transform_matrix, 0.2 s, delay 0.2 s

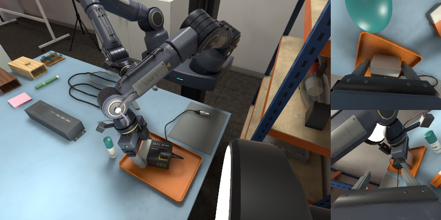R 507 106 154, 39 89 -25, 53 -44 -73, 88. L 621 186 32, -12 30 -95, -92 -40 -1, 90. Camera 858 428 561, -59 -40 -71, -56 83 0
right matrix: 0.754 0.530 0.388 0.507 -0.150 -0.436 0.887 0.106 0.639 -0.727 -0.249 0.154; gripper: 0.088
left matrix: 0.383 -0.916 -0.120 0.621 -0.866 -0.401 0.299 0.186 -0.322 -0.011 -0.947 0.032; gripper: 0.090

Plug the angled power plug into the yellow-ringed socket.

right matrix: 0.754 0.530 0.388 0.507 -0.149 -0.436 0.887 0.106 0.639 -0.727 -0.250 0.154
left matrix: 0.383 -0.916 -0.120 0.625 -0.866 -0.401 0.300 0.175 -0.323 -0.011 -0.946 0.099
